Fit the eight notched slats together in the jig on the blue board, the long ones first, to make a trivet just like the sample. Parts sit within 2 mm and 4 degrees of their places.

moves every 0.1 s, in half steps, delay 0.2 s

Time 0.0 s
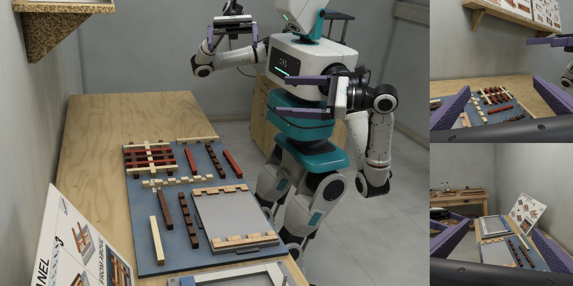C527 R520567551496523403401512507128e497612652 L555591511407515534527465590128e633654502

hold
B503500494
B511500479
B519499463
B523499455
R496502502 L496500502 B521499460
B512500476
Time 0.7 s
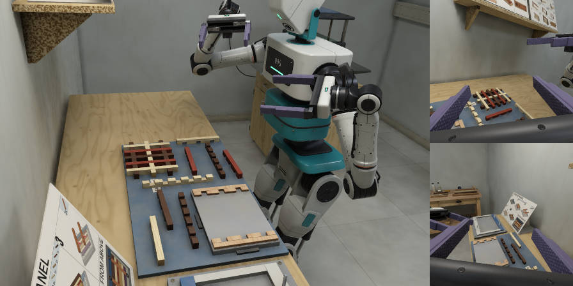C527 R511567556488523403402512515128e496612657 L542591514410515541534465587128e622654499

hold
R507498497
R504498498 L504500498
hold
hold
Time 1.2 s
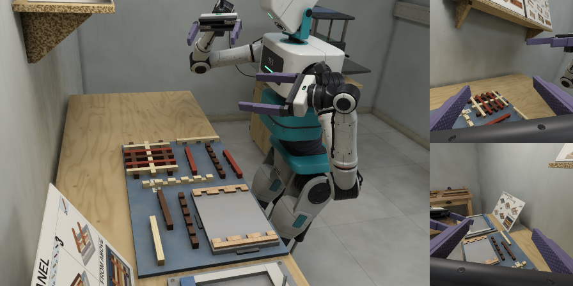C527 R504567560483523404403512520128e494613663 L532591517413514546539465585128e608654496

hold
L475520497496496495460
L449540493491490489460
L431556490486486485460
L422564489486484482500
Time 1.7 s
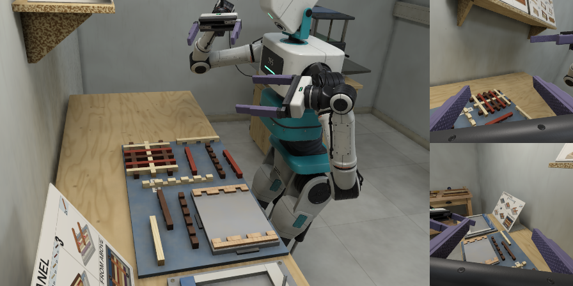C527 R504567560483523404403512521128e494612663 L528594516412518544536466587128e608654496

L419570489487484481500
L420572487485482480460
L424574490483480478460
L429578493485480477469
L435580495486480475500
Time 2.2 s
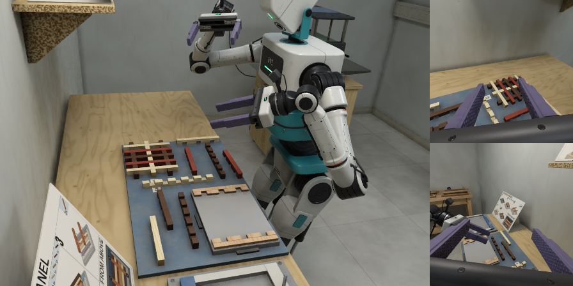C527 R503567560483523404403512521128e494612663 L507613513412539527517473595059e610648490

L442582498484478474500e453452456
L456584503484478474500e439466471
L471584506486480475500e433486491
L483582510487480473500
L491580516488480472500
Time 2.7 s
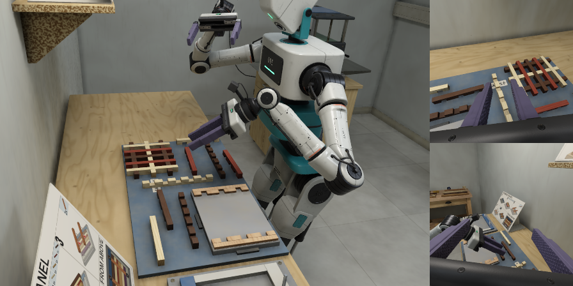C527 R503567560483523404403512521128e494612663 L491635513422562504494486599038e599636479

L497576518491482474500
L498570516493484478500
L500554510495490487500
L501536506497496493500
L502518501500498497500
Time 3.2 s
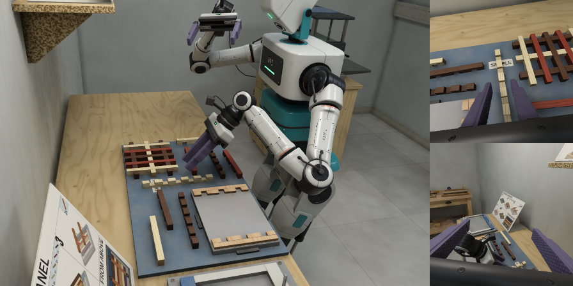C527 R503567560483523404403512521128e494612663 L489656517439578486475498597038e581641484

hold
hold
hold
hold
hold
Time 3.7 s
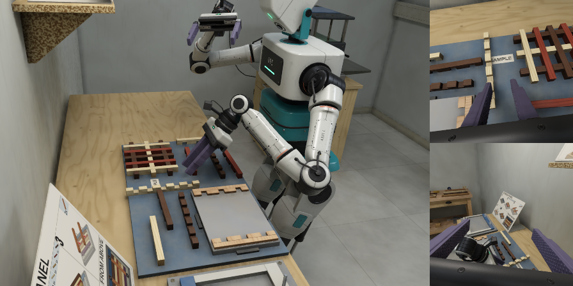C527 R503567560483523404403512520128e494612663 L489660517440579484474500596038e580642486

hold
L485490487
L469482471
L457486457
L452498453498498499500
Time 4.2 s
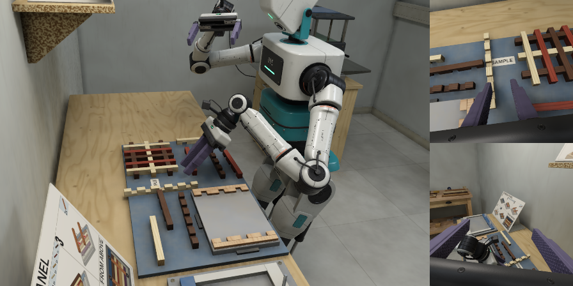C527 R504567560483523404403512521128e494612663 L487658515440579484474500597038e580642486

L464510464
L481518482500500500500
L495512494
hold
hold
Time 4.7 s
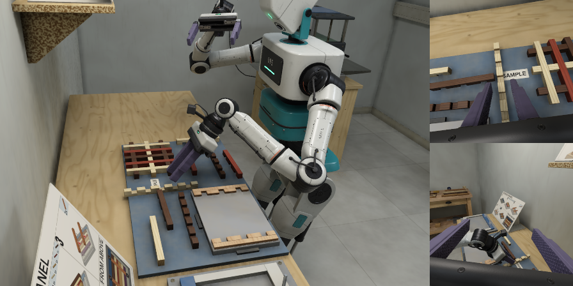C527 R503567560483523404403512521128e494612663 L478660506441579484473500596038e576640485

L494516498
L489530495
L487534493
L490532497
L494528498
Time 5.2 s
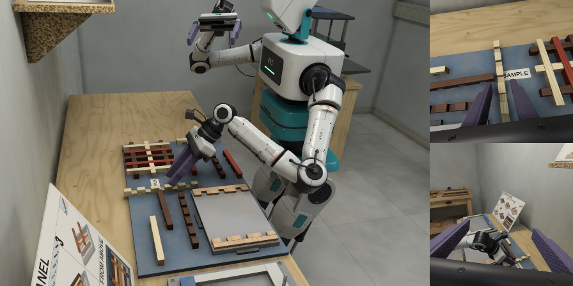C527 R503567560483523404403512521128e494612663 L477664505441579483473500596038e577641485

L497520498
L498510499
hold
hold
L500500500500500500462
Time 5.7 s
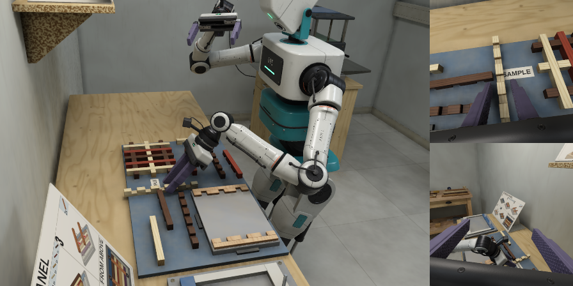C527 R503567560483523404403512521128e494612663 L475669505441579483473500596038e579642486

hold
hold
hold
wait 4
L500470500
L501442498500498500500
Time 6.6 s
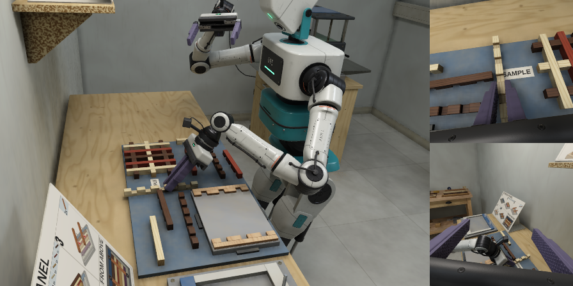C527 R503567560483523404403512521128e494612663 L475669505441579483473500596015e579642486

L511436491500488500500
L523444485500476500500e480482493
L530464479500470500500e487476488
L533484477500466500500e493476485
L535494476500466500500e497478488
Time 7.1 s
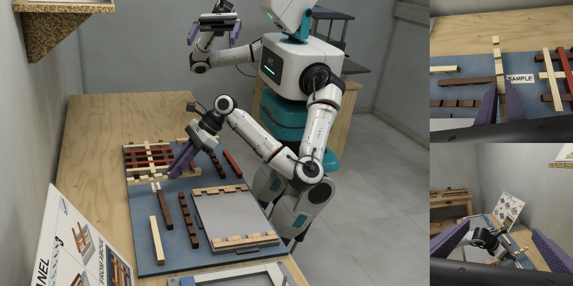C527 R503567560483523404403513520128e494612663 L479656503443579476461500592015e574639485

L535496476500466500500e497480488
L536500477500466500500e495480489
L536500477501464498500e493480490
L538500478501464498500e490480493
L538500478498466499500e492482494
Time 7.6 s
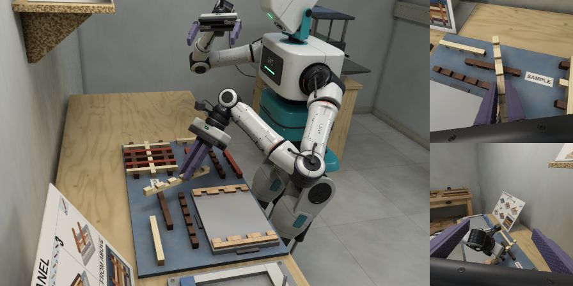C527 R503567560483523404403512521128e494612663 L489654496454579459433500575015e573633481

L535500478498466499500e491480491
L536500481501466498500e491452479
L537500480501466498500e493424468
L538500478500466500500e494418471
L540502479503464500500e496428478
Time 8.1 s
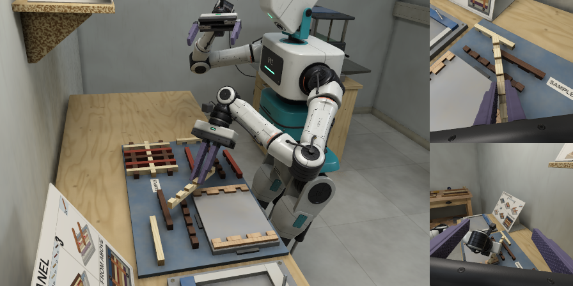C527 R503567560483523404403513521128e494612663 L499654490470579446413500548015e571625478

L540502479503464500500e496434485
L540500479501466498500e494438491
L538500481501466498500e493448495
L538500481500464500500e499460494
L540498482500464500500e501460496
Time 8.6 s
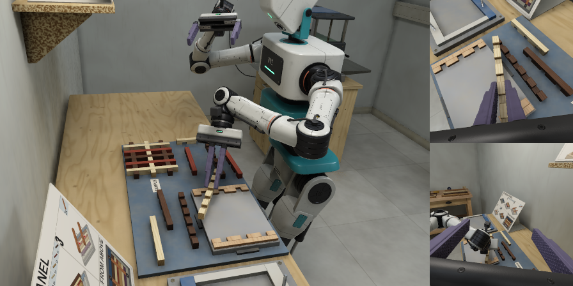C527 R504567560483523404403512521128e494612663 L510654484490579439401500517015e570605472

L539500484500466500500e498464499
L537504482500466500500e501472498
L533518484501470498500e501484498
L525530489501478498500e501494498
L513532495500488500500e497500500
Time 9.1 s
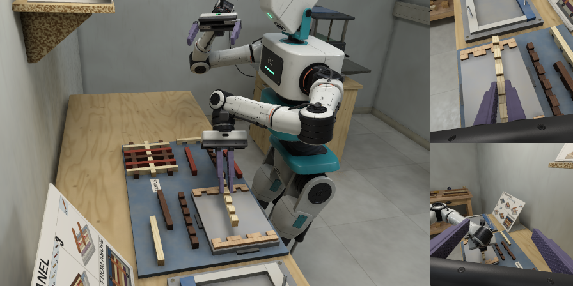C527 R503567560483523404403513520128e494612663 L521655479510579439401500483015e570595471

L506526499e497500500
L500514500e497498500
L500504500500500500500
L500500500
hold
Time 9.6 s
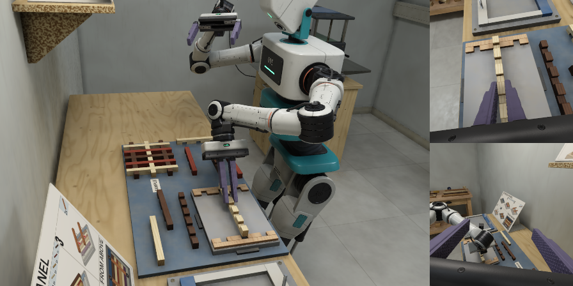C527 R503567560483523404403513521128e494612663 L523662478515579441403500475015e570594471

hold
L500504500
L502508501
L503510500
L500510500
L500510500
L500512500
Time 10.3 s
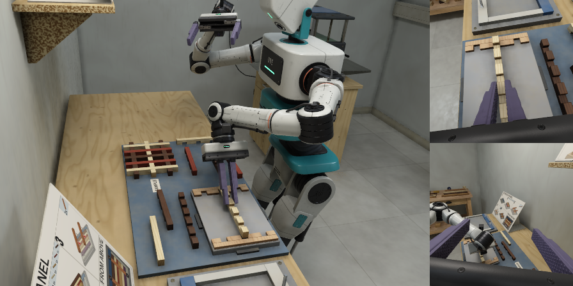C527 R503567560483523404403513521128e494612663 L524663478515579441403500475015e570594471

L503514500
L502512501
hold
hold
hold
